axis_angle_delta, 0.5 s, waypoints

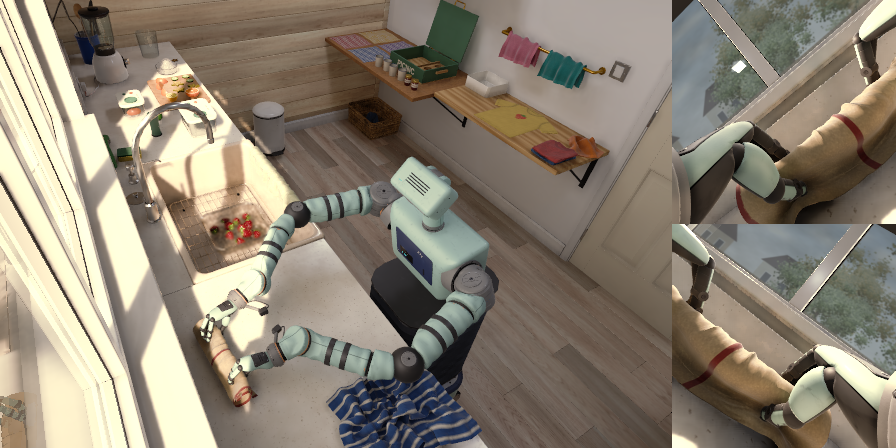R 802 -73 951, 58 25 -78, 79 8 61, 18, tips 12 13 105, 19 43 106, 4 43 107. L 788 77 951, 62 -13 -78, -79 -7 -61, 17, tips 12 -14 105, 17 -44 106, 3 -44 106. Base. Camera 915 702 2063, -41 -62 -67, -86 51 6

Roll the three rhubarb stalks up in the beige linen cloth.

right position: -2.1 0.0 -0.8; rotation: -0.04 1.00 -0.03 1.6; gripper: 0.3; thumb: 0.0 1.3 -0.2; index: -0.1 -0.7 -0.2; middle: 0.0 -0.5 -0.3
left position: -2.1 0.0 -0.8; rotation: -0.16 0.98 -0.11 1.9; gripper: 0.2; thumb: 0.1 -1.3 -0.2; index: 0.0 0.7 -0.2; middle: 0.0 0.5 -0.2
base: -0.1 0.0 0.0
